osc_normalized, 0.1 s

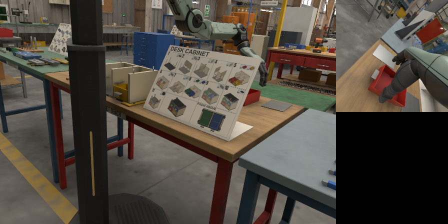R 690 71 961, -10 -7 -99, 44 -90 1, 115, tips 20 -13 147, 27 125 149, 5 125 150, -16 127 145. Base. Camera -158 -1002 1233, 33 88 -34, 94 -33 6

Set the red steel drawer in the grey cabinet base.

[-0.001, 0.000, -0.067, 0.000, 0.000, 0.000, -1.00, 0.000, 0.000, 0.000, 0.000, 0.000, 0.000, 0.000, 0.000, 0.000, 0.000, 0.000, 0.000, 0.000, 0.000, 0.000]
